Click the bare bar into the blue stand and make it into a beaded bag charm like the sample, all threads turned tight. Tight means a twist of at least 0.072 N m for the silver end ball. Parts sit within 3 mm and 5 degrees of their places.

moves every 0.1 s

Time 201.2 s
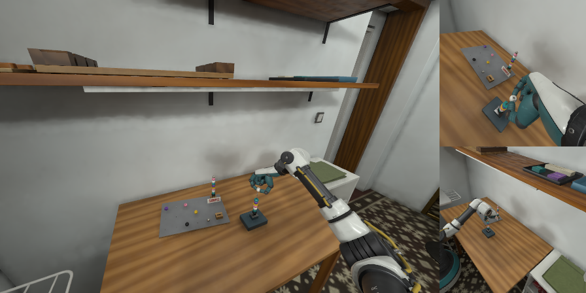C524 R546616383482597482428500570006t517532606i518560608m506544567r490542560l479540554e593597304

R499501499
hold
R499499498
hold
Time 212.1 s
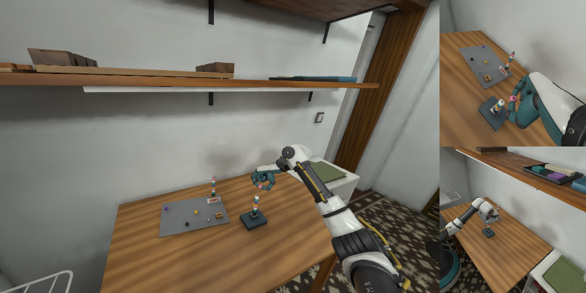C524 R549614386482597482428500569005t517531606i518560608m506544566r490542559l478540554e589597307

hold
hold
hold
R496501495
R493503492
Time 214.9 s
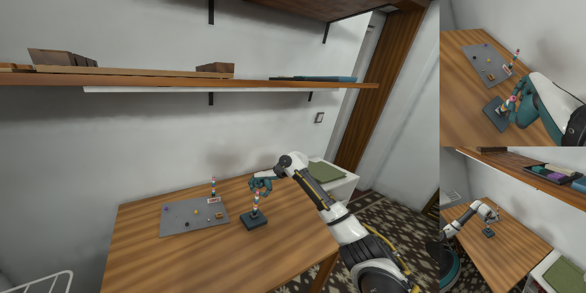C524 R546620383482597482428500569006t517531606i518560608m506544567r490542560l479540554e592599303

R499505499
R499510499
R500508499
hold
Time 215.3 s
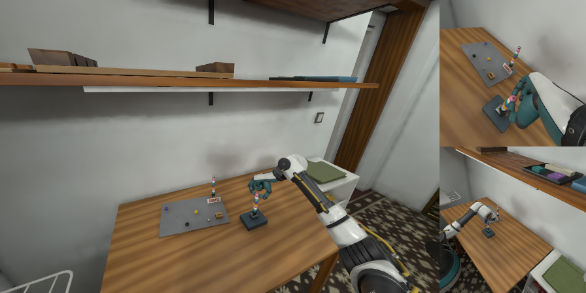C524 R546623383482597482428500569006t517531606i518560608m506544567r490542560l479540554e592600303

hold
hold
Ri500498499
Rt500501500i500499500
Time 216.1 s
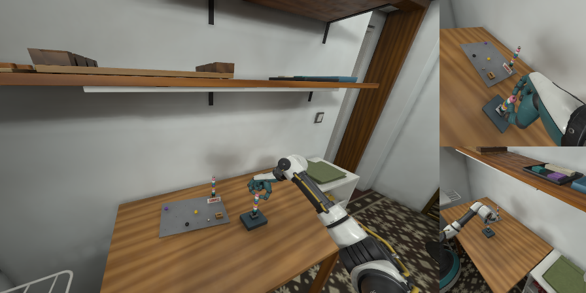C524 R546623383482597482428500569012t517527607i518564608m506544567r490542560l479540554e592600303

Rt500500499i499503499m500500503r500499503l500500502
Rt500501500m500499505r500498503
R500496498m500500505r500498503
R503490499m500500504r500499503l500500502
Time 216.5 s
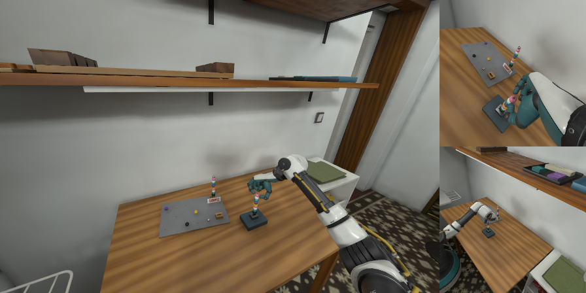C524 R546622383482597482428500569013t517527606i517567607m506544572r490540563l478540556e592600302

R505480500
R504466500l500500502
R492463499500499500500r500501502
R470475497501497499500
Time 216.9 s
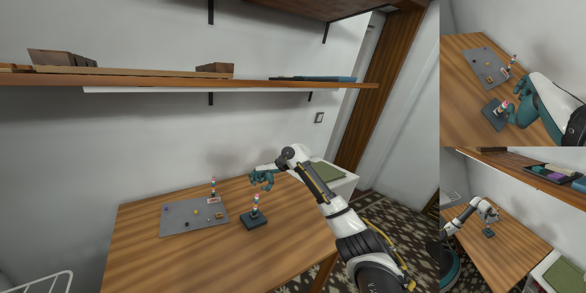C524 R545611384483597482427500569013t517527606i517567607m506544574r490540565l478540558e591597306

R452493496502494499500l501499501
R446506496504491498500l501499501
R449516496506488497500
R453526495506487496500
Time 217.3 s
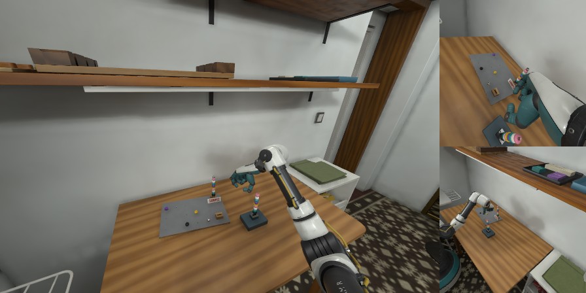C524 R524615382488598486418499558013t517527606i517567607m506544574r490541566l479539559e574607311

R458532495506486496500
R460536495506486497500
R461537496506487497500
R461537496507487497500
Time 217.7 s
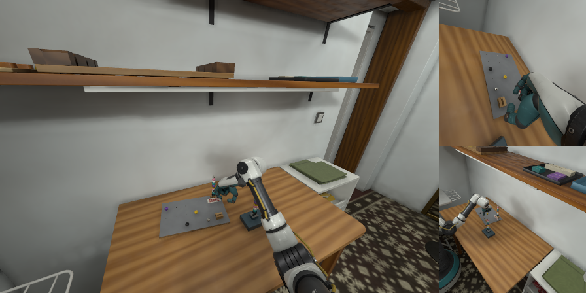C524 R508631381495600492409499541013t517527606i517567607m506544574r490541566l479539559e556618310

R460537496507487496500
R462537495506487496500
R467535496505489497500
R478529497
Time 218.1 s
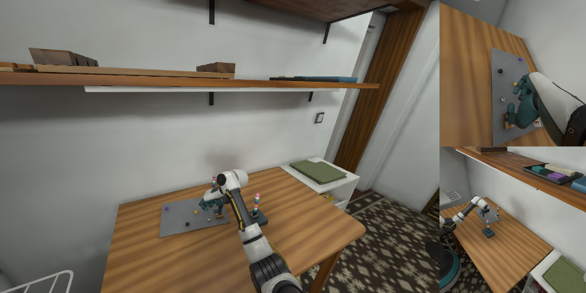C524 R494646380500600499403500525013t517527606i517567607m506544574r490541566l479539559e539624306

R490520498
R497512498501500500500
R499505499
R499500499
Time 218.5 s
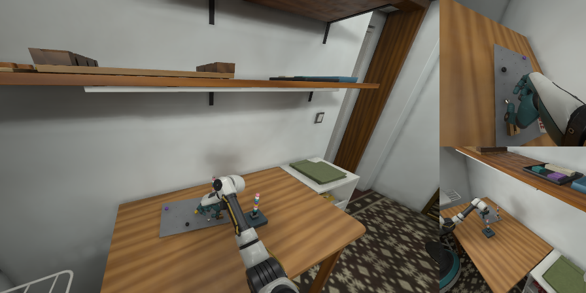C524 R493651380500600500403500525013t517527606i517567607m506544574r490541566l479539559e537626304

R499498499500500500500
hold
hold
R499511500
R499522501
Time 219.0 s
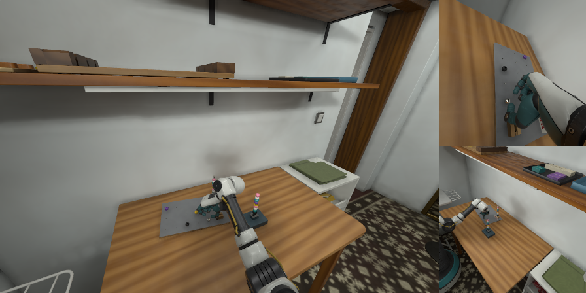C524 R492655380500600500403500525013t517527606i517567607m506544574r490541566l479539559e537626304

R499522500
R499512500
R500505499
hold
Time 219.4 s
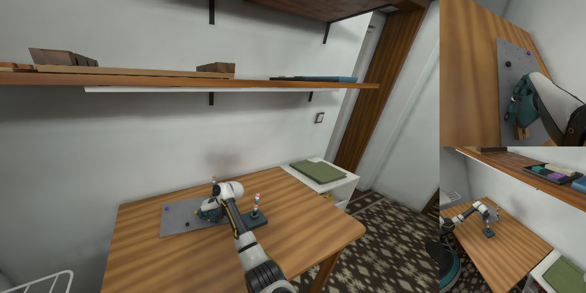C524 R492660381500600500403500525013t517528606i517567607m506544574r490541566l479539559e536627303

hold
R500499498t500505500i500496501
hold
Ri500495501
Ri500495500
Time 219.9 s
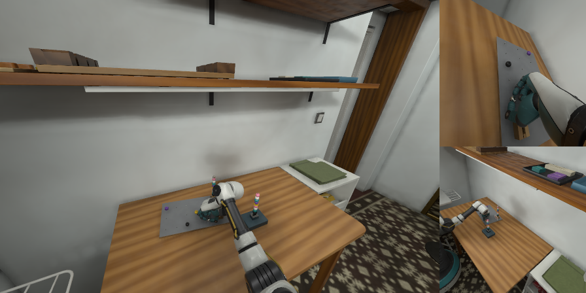C524 R492660381500600500403500525007t517532607i518563608m506544574r490541566l479539559e536627303

Rt500497500i501495500
Ri501495500
Ri500495500
Ri500495500
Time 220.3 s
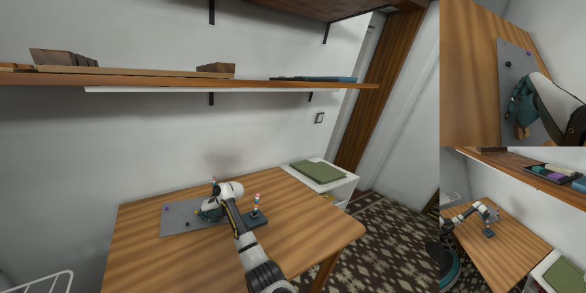C524 R492660381500600500403500525006t517529607i519558608m506544574r490541566l479539559e536627303

Rt500501500i500499500
Rt501504498i501498498m500500498r500500498l500500499
R501497499t501505498m500500497r500500497l500500497
R500493499i500496498m500500497
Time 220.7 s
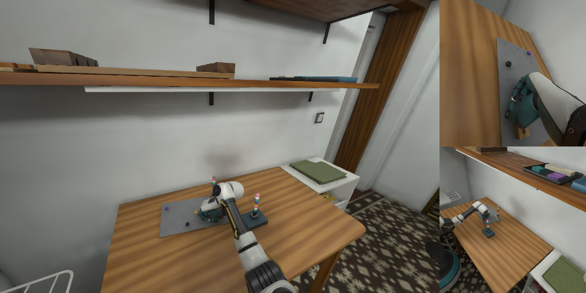C524 R492660381500600500403500525004t518531606i519557607m506544572r490540565l479539558e536627303

R499485499i500496499m500500497r500500497l501500497
R499475499m500500497r500500497l501501498
R500464499t499501499m500500497l500501498
R499453499500501500500m500500497r500500497l500500498
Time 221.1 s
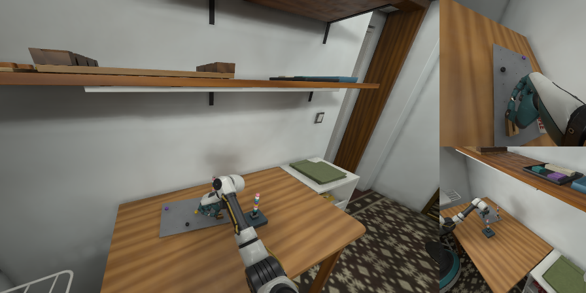C524 R492649381500600500403500525003t518532606i518557608m507544568r491540561l479540555e536625304

R499446499m500500497l500500498
R499444499500502500500
R500444499500502500500m500501498r499501498l500501499
R500445498500502500500
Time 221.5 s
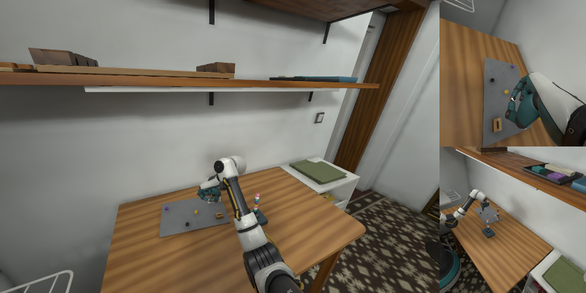C524 R492626381500600500404500527004t518532606i518557608m507544565r490541558l479540553e535619310

R493448501
R482453505499502500500
R468466510i501495497r500501499
R457482513500501500500
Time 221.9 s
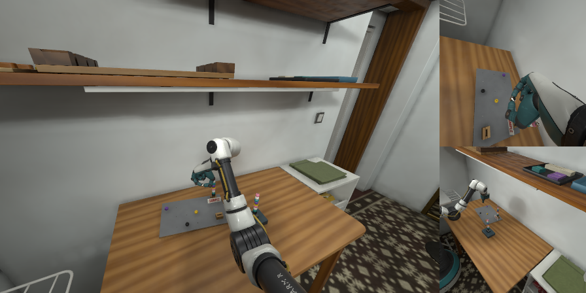C524 R483610384500600499404500529004t518532606i518557608m507545565r490542558l478541553e525608316

R461493512501501500500
R479498505
hold
hold
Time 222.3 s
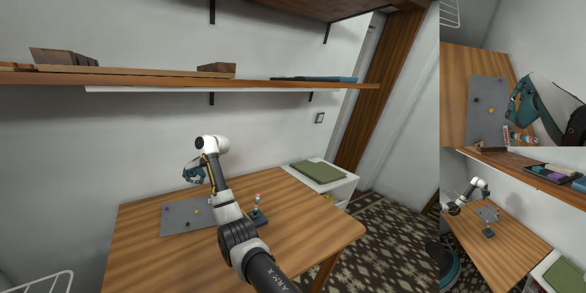C524 R476610386500600500405500530004t518532606i518557607m507545565r490542557l478541553e517602317

R501499499
hold
B499498496
B496493483
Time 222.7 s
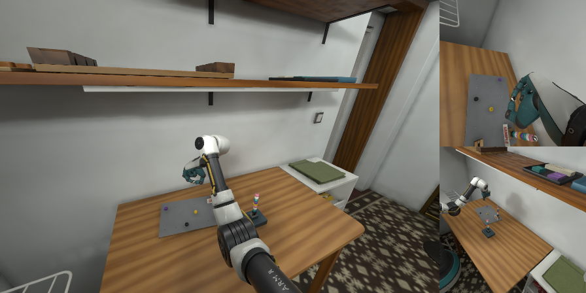C524 R476610386500600500405500530004t518532606i518557607m507545565r490542557l478541553e517603317

B492486466
B488479450
B485474440
B483473436
